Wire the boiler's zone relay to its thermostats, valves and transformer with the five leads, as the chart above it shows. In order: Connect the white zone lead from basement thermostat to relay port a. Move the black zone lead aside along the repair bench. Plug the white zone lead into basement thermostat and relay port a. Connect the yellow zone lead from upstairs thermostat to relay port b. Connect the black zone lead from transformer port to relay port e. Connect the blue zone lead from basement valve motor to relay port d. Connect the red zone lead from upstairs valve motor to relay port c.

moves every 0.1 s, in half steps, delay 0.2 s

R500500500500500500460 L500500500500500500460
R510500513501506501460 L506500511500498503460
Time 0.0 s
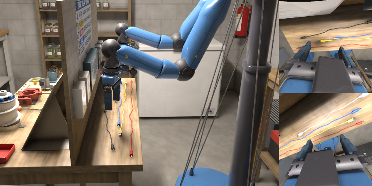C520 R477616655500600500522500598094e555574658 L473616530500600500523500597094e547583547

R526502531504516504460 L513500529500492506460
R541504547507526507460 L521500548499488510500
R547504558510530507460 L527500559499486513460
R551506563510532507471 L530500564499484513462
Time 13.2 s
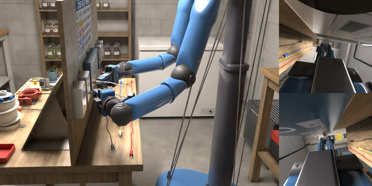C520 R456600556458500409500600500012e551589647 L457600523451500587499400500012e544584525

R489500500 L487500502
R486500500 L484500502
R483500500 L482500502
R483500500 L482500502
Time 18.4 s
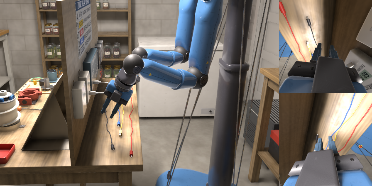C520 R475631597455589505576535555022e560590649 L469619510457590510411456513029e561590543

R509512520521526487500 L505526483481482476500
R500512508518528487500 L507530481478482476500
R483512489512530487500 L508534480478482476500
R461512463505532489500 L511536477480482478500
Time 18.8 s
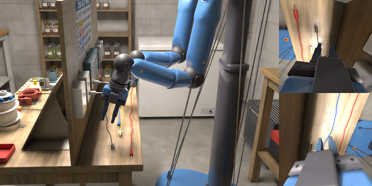C520 R477634603467590528588519544022e554589643 L470624507474596491404474505029e557589543

R446510440500528492500 L514538474480482478500
R440508429494520494500 L515540473480484478500
R446508435493514496500 L514536477484486482500
R459506450493510499500 L511524483487488488500
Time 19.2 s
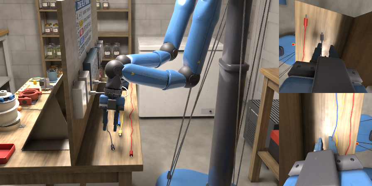C520 R468637593481591537596511524022e539582629 L473633502493596473401491494029e552589542

R474502469494506500500 L510514490491492492500
R487500485 L507508496496496496500
R496500493
L500500500499500499500
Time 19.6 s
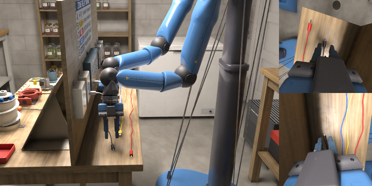C520 R460638584485593535598510517022e527572618 L475638498504594465401500487029e549588542

hold
hold
hold
hold
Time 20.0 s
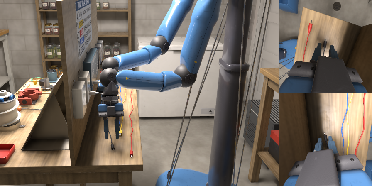C520 R460638583484593534598510517022e526571617 L475638498505593464401500487029e548588542

hold
L503498500
hold
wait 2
R499520499 L501522499500494500500
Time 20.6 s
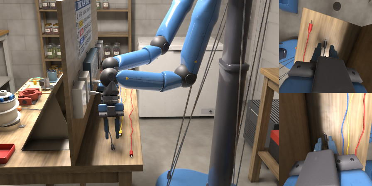C520 R460638583484593534598510517022e527571617 L475638498505593464401500487029e549588542

R496540499 L501542496500490500500
R496544499 L500544497
R494534497497500500500 L499534499
R497518500 L500518500
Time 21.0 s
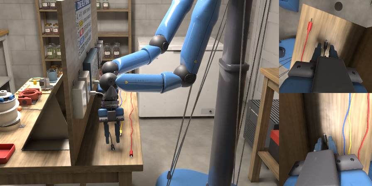C520 R459644583484593534598510517022e525570616 L475644498507593465402500482029e548588542

hold
hold
R500502500500500500478 L500502500500498500471
L500502500
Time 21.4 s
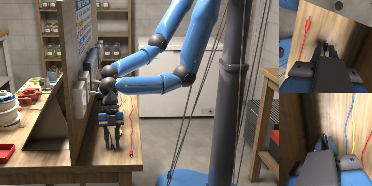C520 R459647583484593533598510517022e524568616 L475647498506593465402500483029e548587542

L500502500500500500500
hold
hold
hold
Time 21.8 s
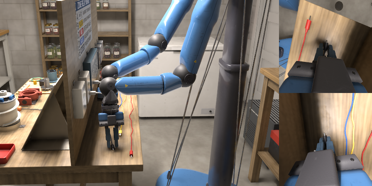C520 R459647583485593533598510517011e524568615 L475647498506593465402500482013e548587542

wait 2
R503482503500498500500 L514482500
R507466510501494499500 L534466502
R518468525504486498500 L564472511501504501500
R525478540507480496500 L587488525500508503500
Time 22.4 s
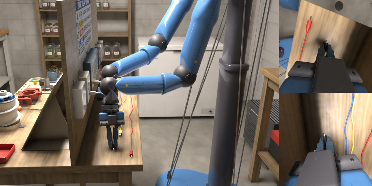C520 R459646583484593533598510518011e525570616 L476646498506593465402500482012e549588542

R528484552508476494500 L590494545499514504500
R524484559508474494500 L582494562500520506500
R520486560508474494500 L572494572502524507500
R517486558508474494500 L567494578500530508500
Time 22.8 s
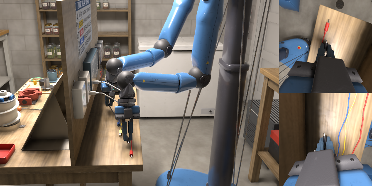C520 R464640589482593532594507532011e532577624 L492642504501594466401497488012e567590547

R517482558508474494500 L561488584497540514500
R518478556507474496500 L551478588500536511500
R514476555504474496500 L537472588500538511500
R510476551504472496500 L522468587502538510500
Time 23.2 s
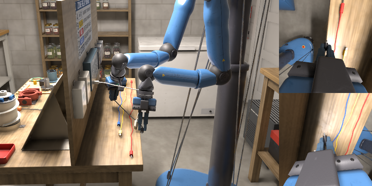C520 R468636601480593532586501551011e541584633 L505639522490594469401492508012e591588551

R505478547503472494500 L505464585502538510500
R502476547503474494500 L490460582500536508500
R502474544501472496500 L481456581500536508500
R502472544500472497500 L472452578499538507500
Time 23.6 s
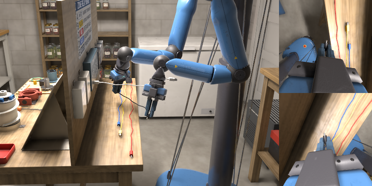C520 R470632611477592530575498566011e548587641 L511633539476593473406485531012e604583542

R500470544500474497500 L462450577497538506500
R497470541500474497500 L454448577496538504500
R495470540500472500500 L444448576494538503500
R491468538500472500500 L436450572493536502500
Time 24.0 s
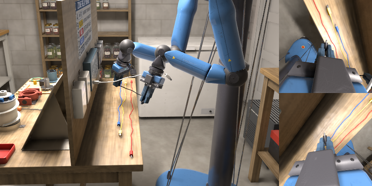C520 R470625622473593525558495581011e553589647 L505622558463591481421480559012e597585535

R489466537499472499500 L435452571493536499500
R488464536497472500500 L434452572493536499500
R489464534497474500500 L431456572493536499500
R488464533499474501500 L431460575491536497500
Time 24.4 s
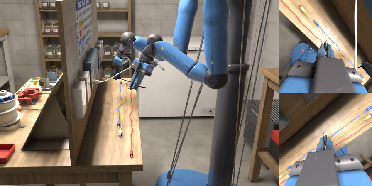C520 R469618630469594518539496592011e555589651 L491611574458590487441483579012e579590542

R485462533499472501500 L435464579489538497500
R484460531497472500500 L441468585489540497500
R484460531496474502500 L448472594489542497500
R484460534497476503500 L456476601489542497500
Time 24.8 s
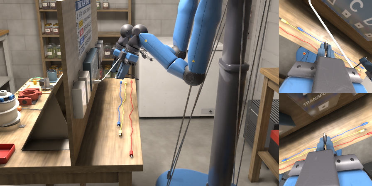C520 R465610636466594509519497598011e554589652 L475604587460591493461490591012e558589555

R484468531497478503500 L464490587489534495500
R476476519499484501500 L462500563493526493500
R470486502500492500500 L460504531498516496500
R469494492 L461502507503508497500
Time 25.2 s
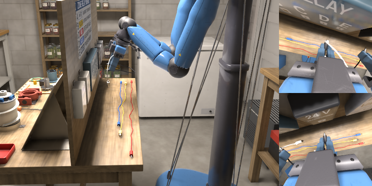C520 R461602644464593500500500600011e549589653 L465600607462592497489499599012e543584567

R481498493 L474500498
R493498499 L489498500500500500500
hold
hold
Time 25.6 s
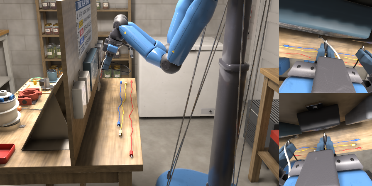C520 R456600643464593499496500600011e544587653 L457600611464593499496499600012e537581571

hold
R499500499500498500500
hold
hold
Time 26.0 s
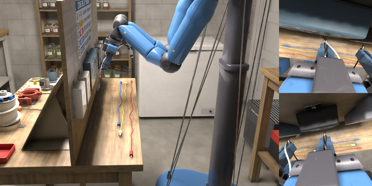C520 R456600644464593499497500600011e544587653 L457600612464593499496500600012e536581571

hold
hold
hold
R501498501 L501498501
